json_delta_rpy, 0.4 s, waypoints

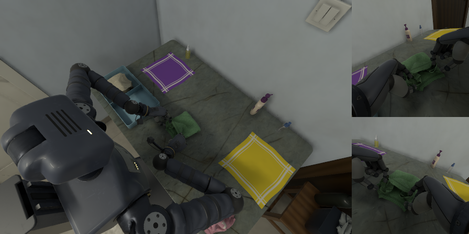R 362 12 43, 25 35 -90, 97 -6 24, 10, tips 15 29 124, 16 65 125, 7 43 74, -10 41 66, -21 39 59. L 378 116 44, 10 -43 -90, -92 30 -25, 11, tips 15 -29 124, 15 -66 125, 6 -44 74, -10 -40 66, -21 -39 60. Base. Camera 190 -210 876, 27 35 -90, 76 -65 -2

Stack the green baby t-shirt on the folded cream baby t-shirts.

{"right": {"position": {"x": 16.7, "y": -21.3, "z": 61.9}, "rotation": {"roll": 0.9, "pitch": 8.0, "yaw": 0.0}, "grip": 0.10, "thumb": {"thumb_x": -0.1, "thumb_y": 0.1, "thumb_z": 0.0}, "index": {"index_x": 0.1, "index_y": 0.5, "index_z": -0.1}, "middle": {"middle_x": 0.0, "middle_y": 0.1, "middle_z": 0.2}, "ring": {"ring_x": 0.0, "ring_y": 0.0, "ring_z": 0.2}, "little": {"little_x": 0.8, "little_y": 0.9, "little_z": -0.9}}, "left": {"position": {"x": 17.1, "y": 19.1, "z": 61.1}, "rotation": {"roll": 2.4, "pitch": 8.2, "yaw": 0.3}, "grip": 0.12, "thumb": {"thumb_x": -0.2, "thumb_y": 0.6, "thumb_z": -0.3}, "index": {"index_x": -0.3, "index_y": 0.4, "index_z": -0.1}, "middle": {"middle_x": -0.1, "middle_y": -0.1, "middle_z": 0.3}, "ring": {"ring_x": 0.0, "ring_y": 0.0, "ring_z": 0.1}, "little": {"little_x": 0.2, "little_y": 0.0, "little_z": 0.1}}}
